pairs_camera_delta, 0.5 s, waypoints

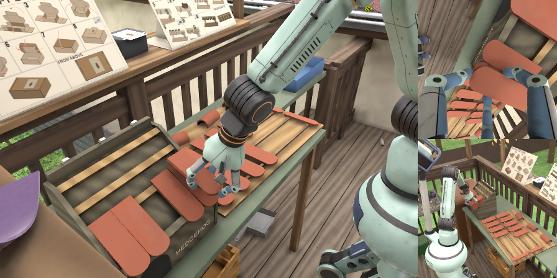R 2 104 761, -29 71 64, -74 -59 31, 62, tips 0 -38 146, 34 20 146, -34 20 146. Base. Camera 728, -4 -82 -57

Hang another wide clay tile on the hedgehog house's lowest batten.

position x=-70 y=+56 z=-53 rotation rx=+0.4 ry=-1.0 rz=+1.1 grip=-15 thumb thumb_x=+0 thumb_y=+13 thumb_z=-3 index index_x=-20 index_y=-9 index_z=-6 middle middle_x=+21 middle_y=-9 middle_z=-6 | base forward=-1 left=+0 turn_left=+0.0
